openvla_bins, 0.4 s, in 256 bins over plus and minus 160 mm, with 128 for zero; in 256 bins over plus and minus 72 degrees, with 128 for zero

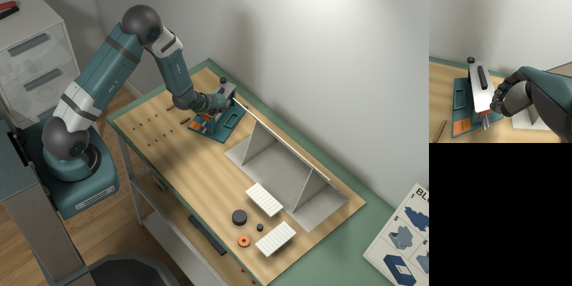R -7 -116 1778, -9 32 95, 95 -26 17, 18, tips 16 28 124, 21 61 125, 4 61 124. Base. Camera 1467, -2 -62 -78

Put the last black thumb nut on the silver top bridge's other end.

128 128 128 128 128 128 96 128 117 129 128 141 129 128 138 129 128 128 128
